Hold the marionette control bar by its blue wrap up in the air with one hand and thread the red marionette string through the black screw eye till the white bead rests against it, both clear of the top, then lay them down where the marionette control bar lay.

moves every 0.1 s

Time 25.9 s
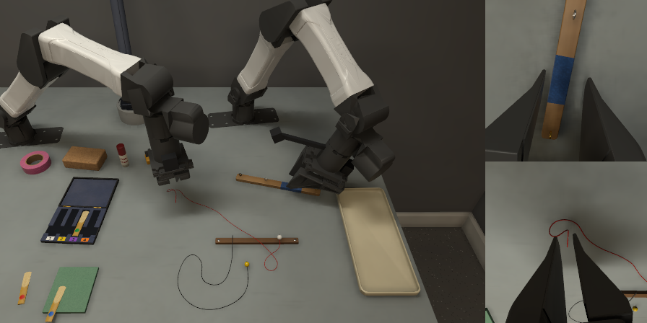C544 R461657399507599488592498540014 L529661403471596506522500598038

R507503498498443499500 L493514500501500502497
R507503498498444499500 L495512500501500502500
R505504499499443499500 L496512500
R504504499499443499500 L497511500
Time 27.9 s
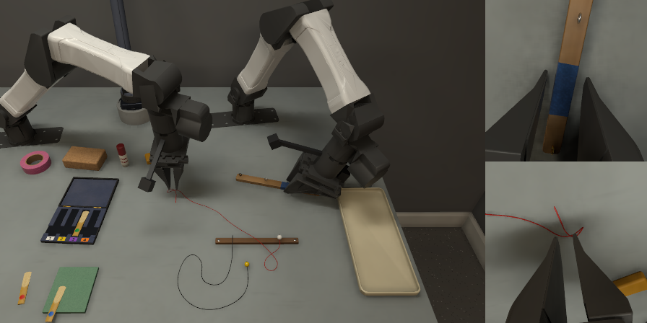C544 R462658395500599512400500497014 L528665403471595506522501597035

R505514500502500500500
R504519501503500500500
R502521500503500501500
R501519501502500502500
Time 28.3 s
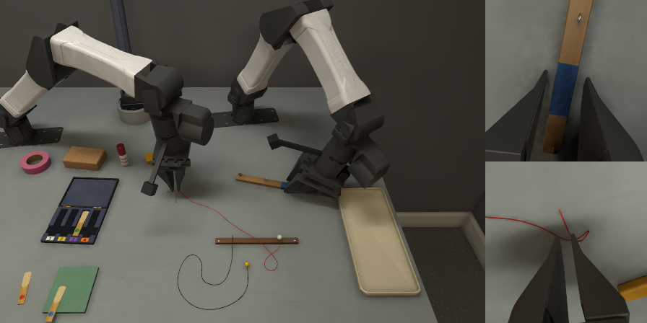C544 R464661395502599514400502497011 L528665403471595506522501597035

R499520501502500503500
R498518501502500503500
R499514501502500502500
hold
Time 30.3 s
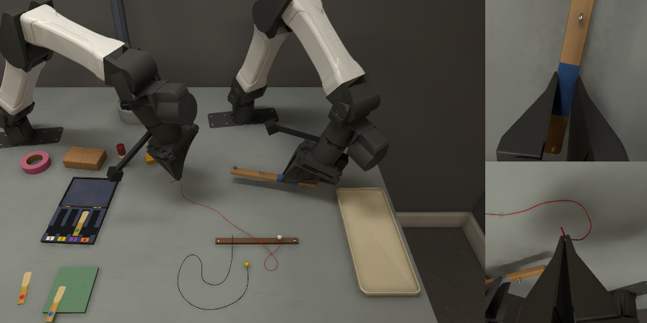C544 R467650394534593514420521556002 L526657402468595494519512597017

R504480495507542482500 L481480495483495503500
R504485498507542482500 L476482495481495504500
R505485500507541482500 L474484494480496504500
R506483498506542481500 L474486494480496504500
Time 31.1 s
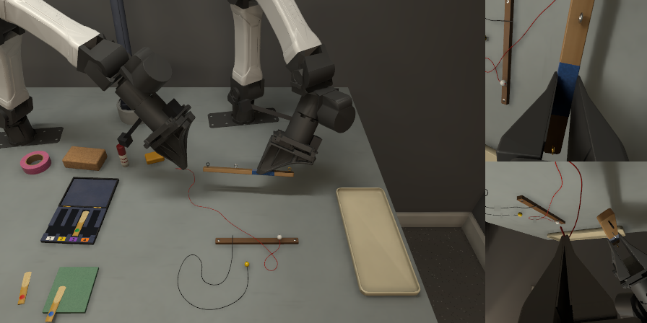C544 R471640392565568467529517594000 L510648398465579449506556583017

R503485497507543481500 L482495493484497502500
R502488497507543482500 L485495494488498501500
R502491497507542483500 L487496494493498500500
R503492496506540484500 L489496493495499500500
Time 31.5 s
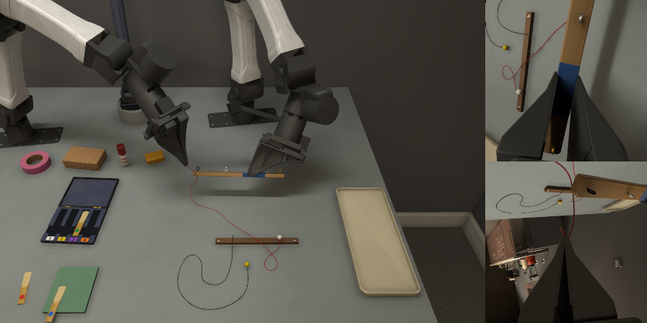C544 R472637391553560440576498565000 L505646396466570437502567574017

R505493496505536485500 L490496493496499500500
R504497498504529489500 L491496494496499500500
R501501500503521492500 L491497494497499500500
R500503501502512496500 L494498496
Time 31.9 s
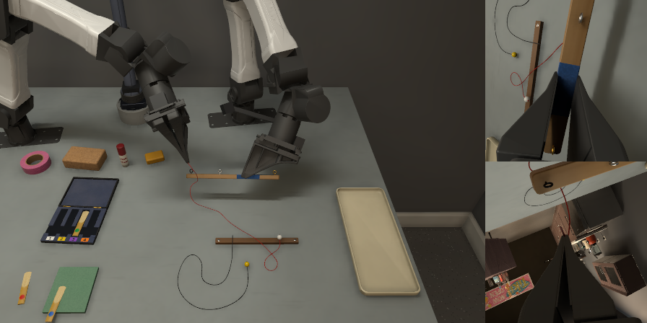C544 R473635390538557427592481533000 L502645394466567434501570571017

L497499498
R501502500500502501500
hold
hold
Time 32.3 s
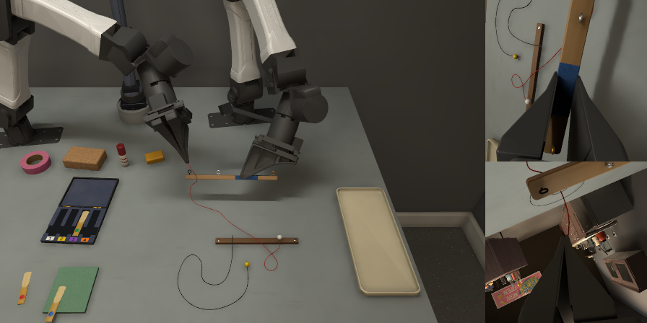C544 R472635390534557425594479527000 L501645393466567434501570571017

hold
hold
hold
hold
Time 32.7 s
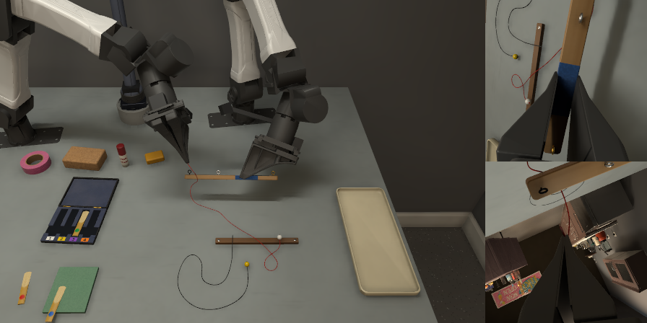C544 R472635390534557425594479527000 L501645393466567434501570571017

R498508496500502502500 L498499500499500500500
R495513491501503503500 L496499500500501500500
R495517490501503504500 L494499500500502500500
R494517488501503504500 L494499500
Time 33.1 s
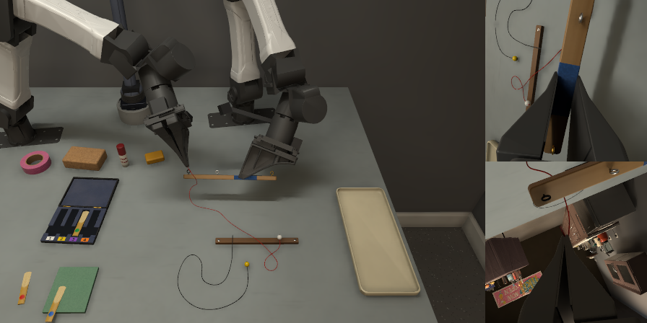C544 R472638388532558425595480525000 L500645393465567435502570571017

R494518490501503504500 L495499500
R496517493501502504500 L497498500499501500500
R499514500 L501499499499500500500
R502511506501499502500 L504499499499499500500
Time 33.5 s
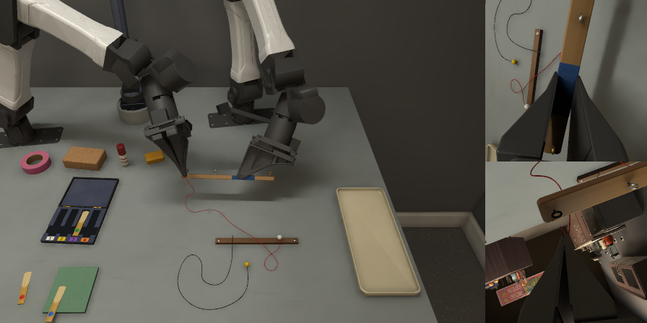C544 R471642387529560425596483524000 L500645393465567435502570571017

R502507505 L503499499499499500500
R502507505500499502500 L503499499
L503499499499499500500
hold
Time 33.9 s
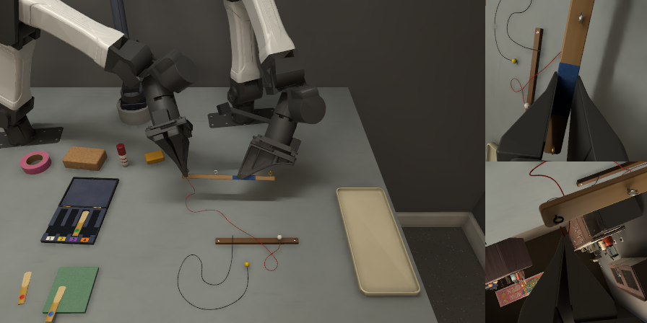C544 R471642388529560425596484524000 L500645393466567434502570571017

R501506502
hold
hold
hold
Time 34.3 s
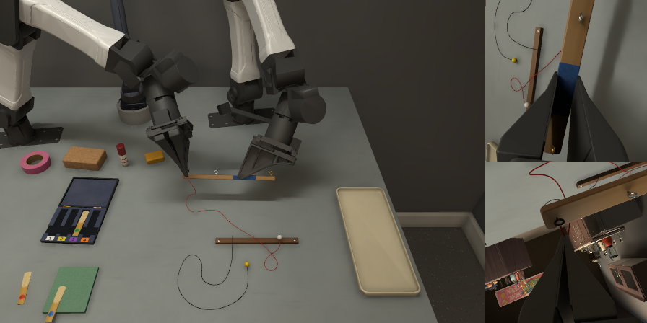C544 R471643388529560426596484525000 L500645393466567434502570571017

hold
R501503502 L502497499
R501502503500499501500 L503497499499499499500
R502502504 L503496499
R502502504 L503496499498498499500
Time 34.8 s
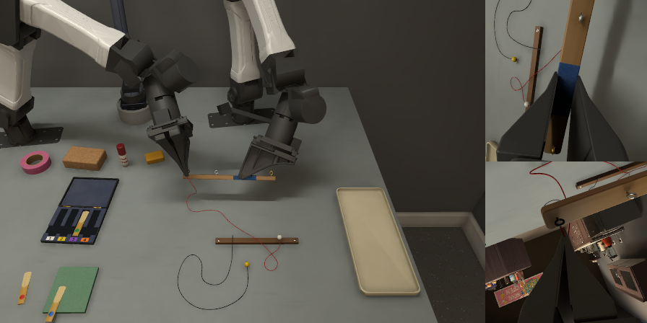C544 R472643389530560426595484525000 L501645393466567434501570571017

R502502505 L504495500
R502501504500499500500 L505495500
R503501505 L505496500498498499500
R503501505500499500500 L504496500
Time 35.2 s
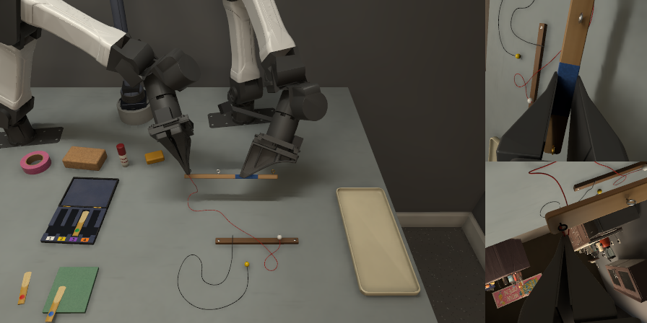C544 R472643390530560426595484526000 L502644393468566433501571570017

R503502506 L505496500498498499500
R503502506500499501500 L505496500498498499500
R503502506 L504496500
R503502507500498501500 L505496500498498499500
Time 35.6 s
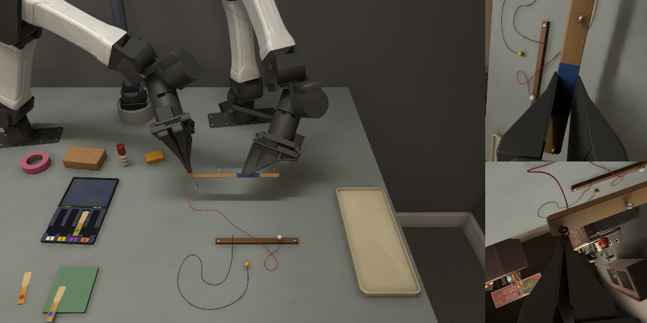C544 R473642391531560426595484527000 L502643393468566432500572570017

R503503507
hold
hold
hold
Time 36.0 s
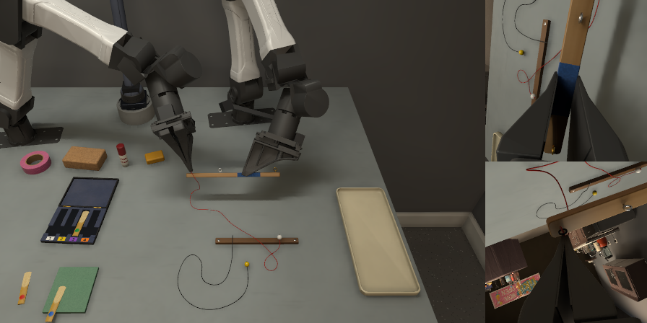C544 R473642392532559426595484527000 L503643394469566432500572569017

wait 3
R501503504
R502503505 L504497500
hold
R502503505 L504497500499498499500
R502503504 L504497499
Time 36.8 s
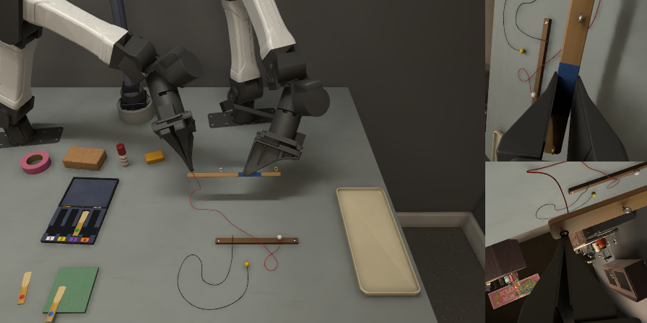C544 R473642392532560426595484528000 L503643394469566431500572569017

R502503504
hold
hold
R501503502500499501515 L502498499
R501504502 L502499500
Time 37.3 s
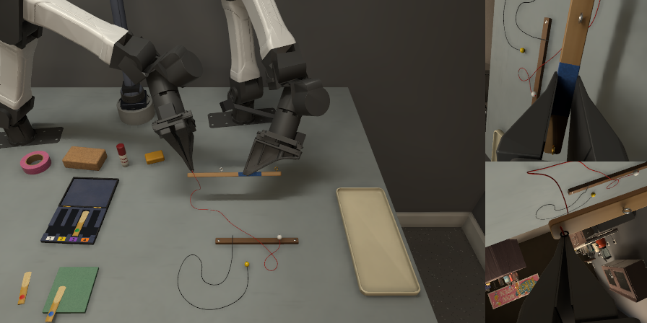C544 R474642393532560426595484528011 L503643394470566431500572569017

R503508506501499502500 L504500500
R504513509501498502505 L506500500500498500500
R504515511501497503500 L507499500500497500500
R504514510501498503500 L506499500
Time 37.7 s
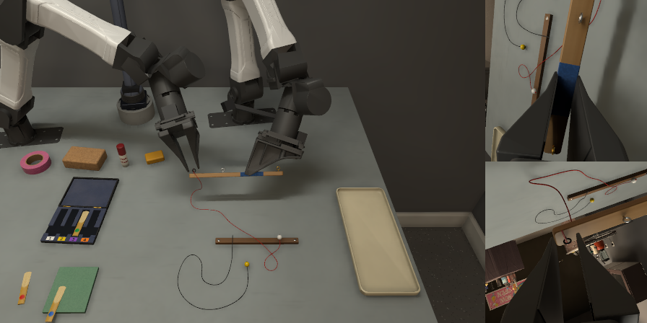C544 R474644395532560427594485530020 L505643394471566431499572569017

R503515509501498503500 L505499500500498500500
R502516508501498503500 L504499500
R502513506501498503500
R501511505
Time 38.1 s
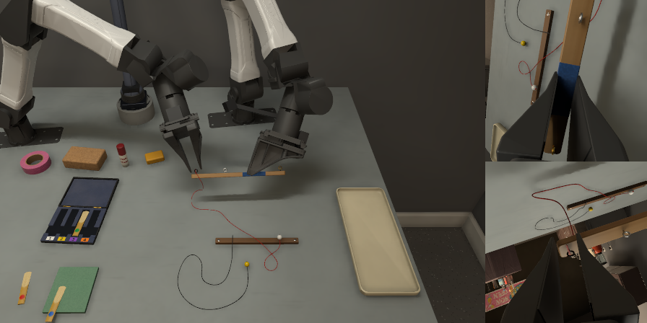C544 R475647397532561428594487531020 L506643394472566430498572569017

L501499500
hold
hold
hold
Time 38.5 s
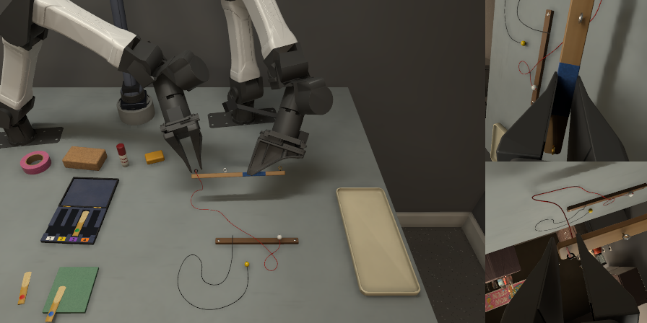C544 R475647397532561428594487531020 L506643394472566430498572569017

hold
hold
hold
hold
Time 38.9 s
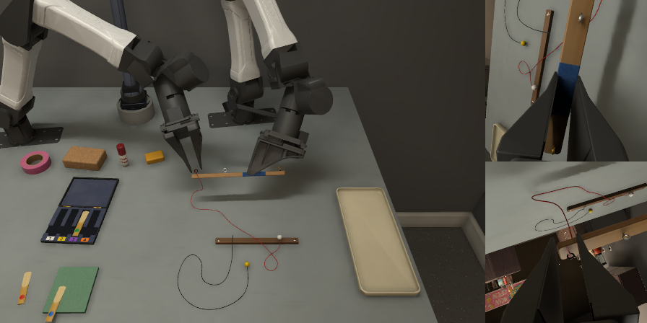C544 R475647397532562428594487531020 L506643394472566430498572569017

hold
hold
hold
hold
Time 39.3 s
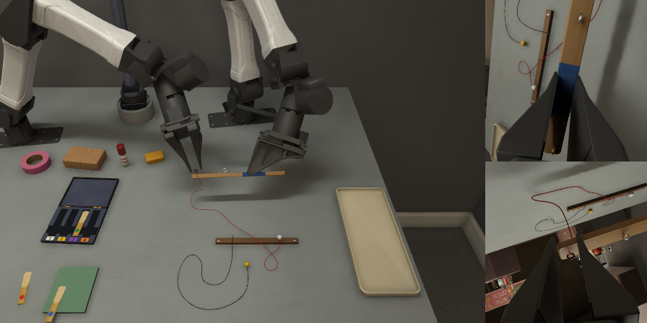C544 R475647397532562428594487531020 L506643394472566430498572569017

hold
hold
hold
hold
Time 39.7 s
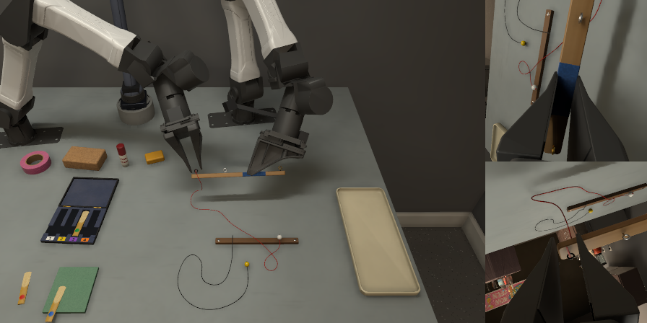C544 R475647397532562428594487531020 L506643394472566430498572569017

hold
hold
hold
hold
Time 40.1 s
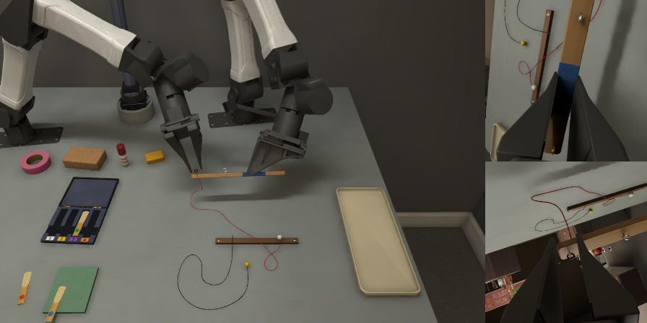C544 R475647397532562428594487531020 L506643394472566430498572569017

hold
hold
hold
hold
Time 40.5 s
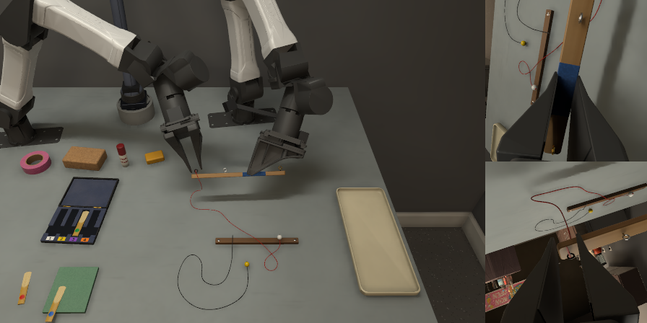C544 R475647397532562428594487531020 L506643394472566430498572569017

hold
hold
hold
hold
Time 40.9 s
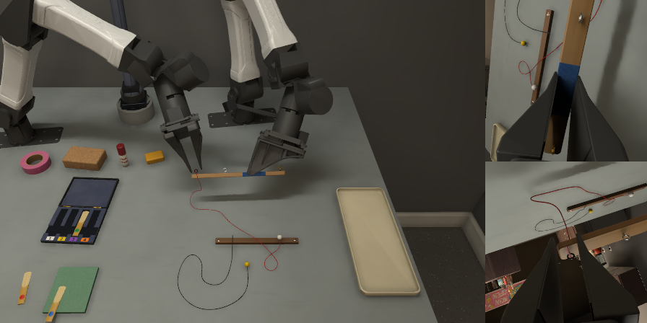C544 R475647397532562428594487531020 L506643394472566430498572569017

hold
hold
hold
hold
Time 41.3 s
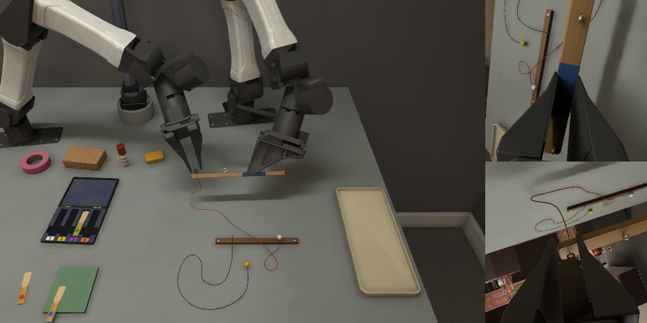C544 R475648397532562428594487531020 L506643394472566430498572569017

hold
hold
hold
hold
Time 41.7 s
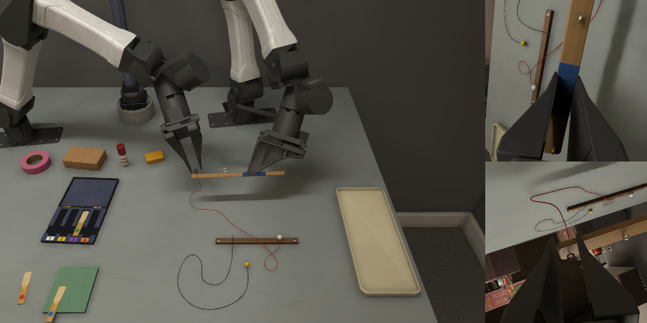C544 R475648397532562428594487531020 L506643394472566430498572569017

hold
hold
hold
hold
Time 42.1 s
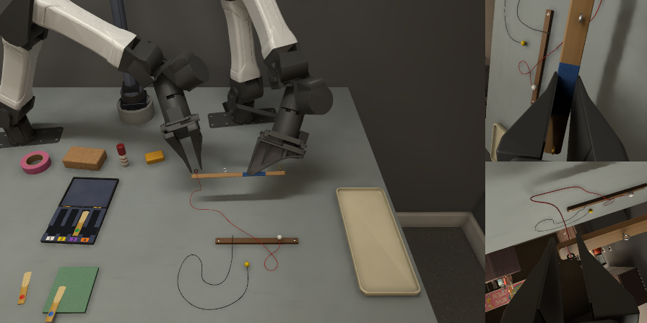C544 R475648397532562428594487531020 L506643394472566430498572569017

hold
hold
hold
hold
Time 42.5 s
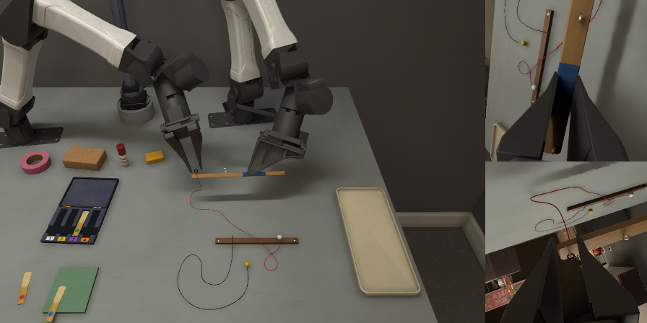C544 R475648397532562428594487531020 L506643394472566430498572569017

hold
hold
hold
hold
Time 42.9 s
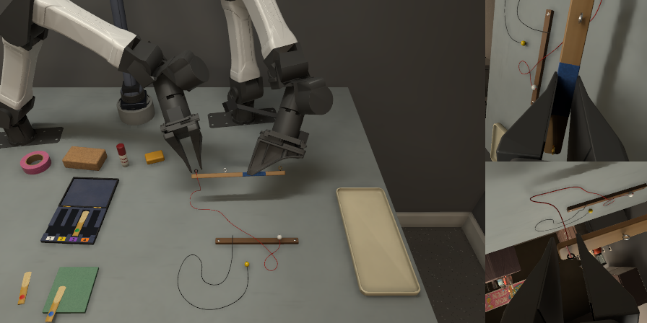C544 R475648397532562428594487531020 L506643394472566430498572569017

hold
hold
hold
hold
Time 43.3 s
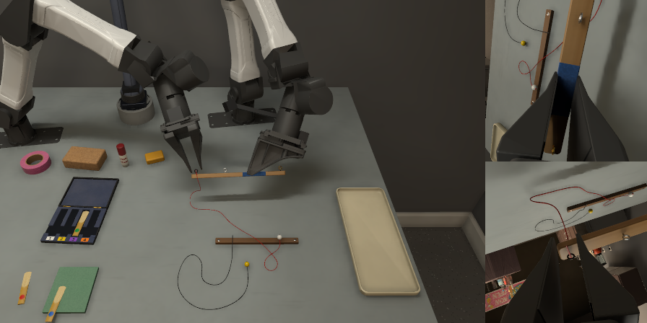C544 R475648397532562428594487531020 L506643394472566430498572569017

hold
hold
R498508497501501502500 L498499500500500500500
R496508493 L495499499500501500500
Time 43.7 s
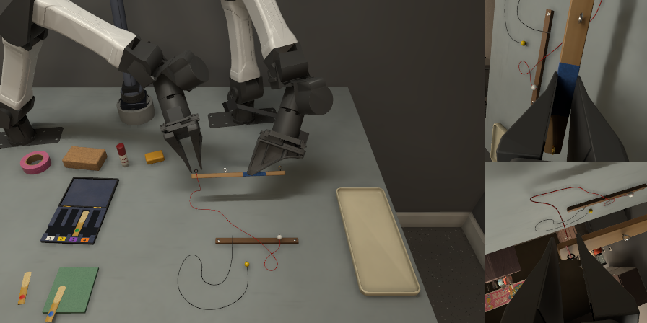C544 R475648396532562428594488531020 L505643394471566430498572569017

R496508494501501502500 L496500499500501500500
R497507494 L496500500
L497500500499501500500
R498507497
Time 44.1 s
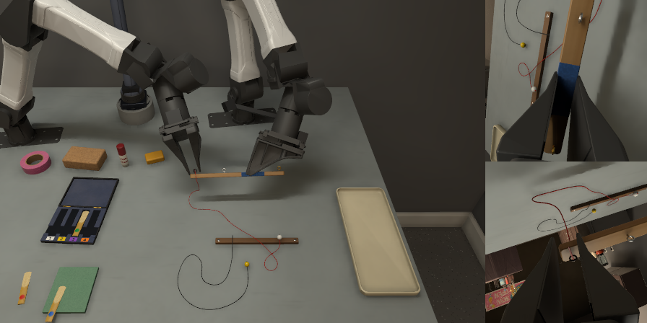C544 R474648395531562428595488530020 L504643394471566431499572569017

hold
hold
R499507499501500501480
hold
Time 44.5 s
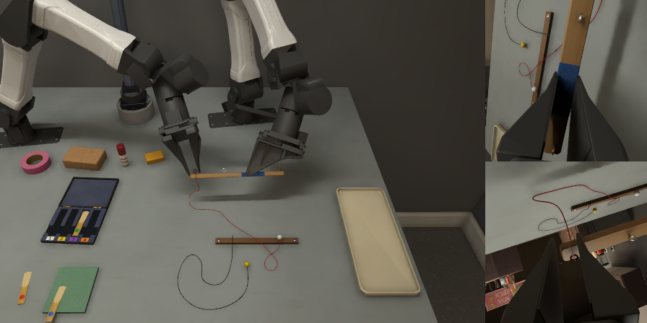C544 R474648395530562428595488530020 L504643394471566431499572569017

hold
R497508499
hold
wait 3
L502495493506498501500
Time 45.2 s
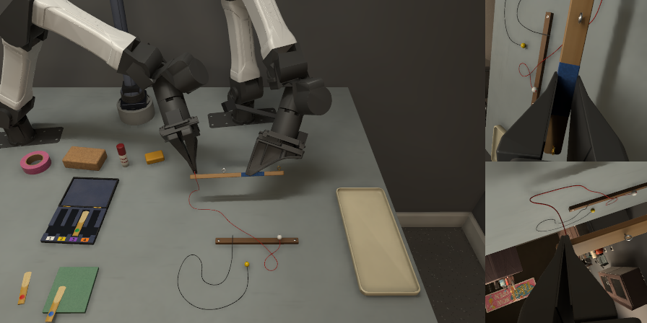C544 R475648395531562428595487530000 L504643394471566431499572569017

R495507499 L508490487512495503500
R484501497503496504500 L525488485517488505500
R471494495506492506500 L541491489519482507500
R456486490509488509500 L549496494521479508500
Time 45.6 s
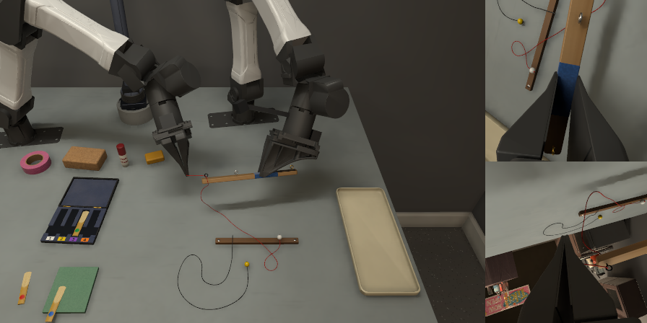C544 R468649394531567433593491535000 L514640389476578442482555582017

R450478487510486509500 L552498496522479509500
R446477485510484509500 L552499497522479509500
R444480486511483510500 L553499498522478509500
R445483486511483510500 L552500499522478509500
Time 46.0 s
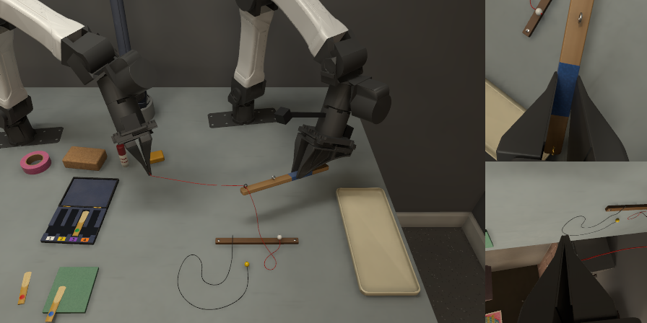C544 R452642388534577446587496550000 L531640388480588457459533585017

R445483486511483511500 L550501500522479509500
R444483487510484511500 L541501500518483508500
R444481488510484511500 L530501501514487506500
R447482489508486508500 L520501501509491504500
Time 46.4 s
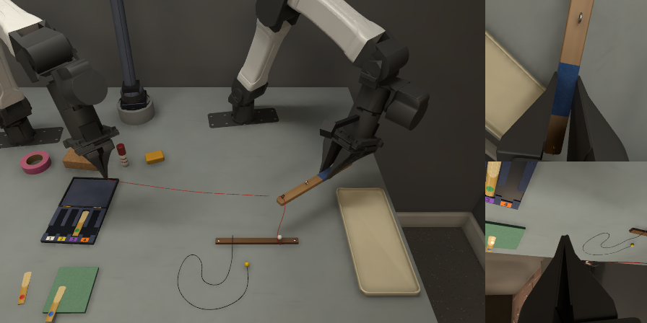C544 R429638382529590467573501568000 L546640388479594474438508578017

R451484491506489506500 L515501500506494503500
R455489496504493503500 L510501500504496502500
R458494500
R462497504
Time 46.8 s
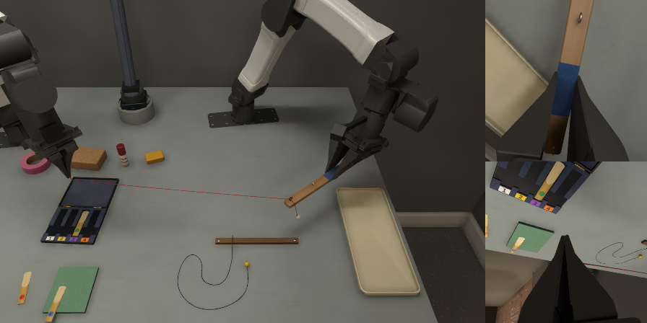C544 R415635380528592473568501573000 L548640388477595477436503576017

R465499505500500500500
R471500505
R473500506
R478499506501499500500
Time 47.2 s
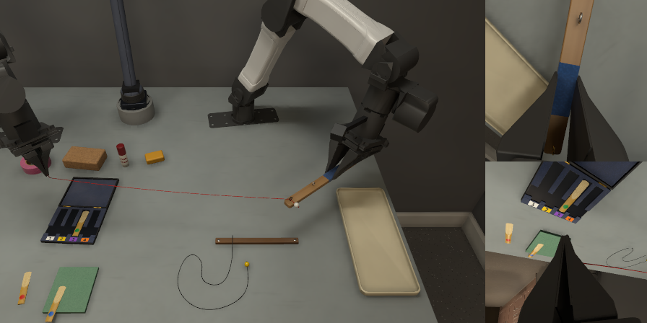C544 R403635381527592473568501573000 L548640388477595476436504576017

R482498505
R488499505
hold
hold
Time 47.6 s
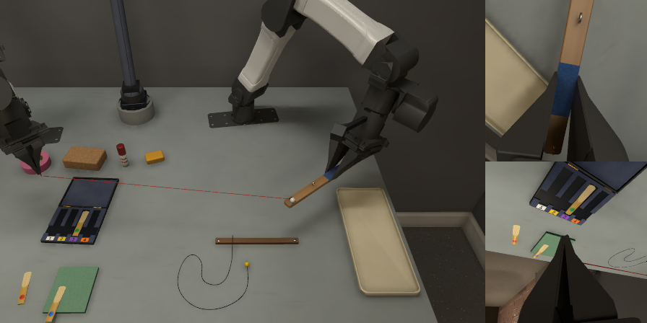C544 R400635382528592474568501574000 L548640388477595477436504576017

R496500503
R496499503501499501500 L502501501500500499500
R496493504500492501500 L495504506494511496500
R495487505498485501500 L486507513488524492500
R493483505497480501500 L477511517488533492500
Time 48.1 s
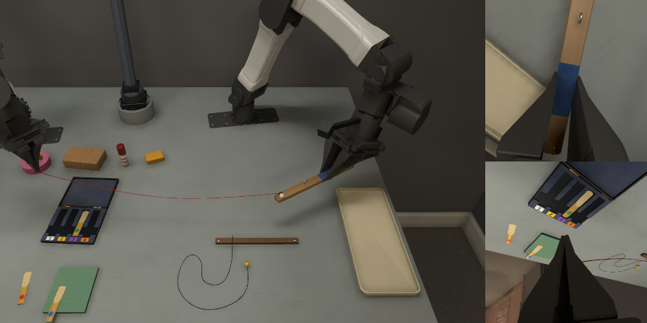C544 R399634383528593476561502579000 L546642390478594474447510584017

R490482505497479501500 L472512517491537494500
R485482505498479501500 L472514517498537497500
R480481505498478501500 L470516518503538499500
R482481505497478501500 L469520519509538500500
